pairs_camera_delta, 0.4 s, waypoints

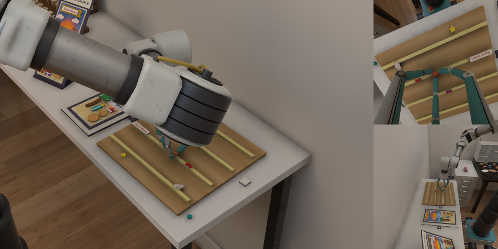R -33 64 1304, 0 76 65, 19 -63 75, 19, tips 0 -16 199, 14 8 199, -14 8 200. Base. Camera 925, 0 -76 -65

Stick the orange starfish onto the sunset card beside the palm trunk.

position x=+0 y=+1 z=+0 grip=-10 thumb thumb_x=+0 thumb_y=+5 thumb_z=+0 index index_x=-4 index_y=-2 index_z=+0 middle middle_x=+5 middle_y=-3 middle_z=+0 | base forward=+0 left=+0 turn_left=+0.0
